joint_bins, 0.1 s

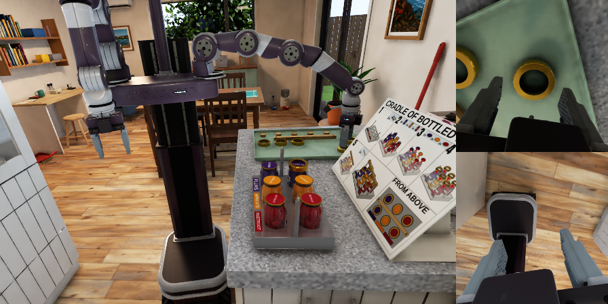R joints -10 23 33 111 0 14 -4, 363 -136 174, -1 0 -100, 23 -97 0, 68. L joints 75 88 6 33 0 54 -27, 201 729 53, 0 1 -100, 74 -67 -1, 71. Torso joints 942. Base. Camera 1096 170 480, -90 6 -43, 10 99 -6

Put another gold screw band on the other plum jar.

128 128 128 128 128 128 128 184 128 128 128 128 128 128 129 192 128 128 128 128
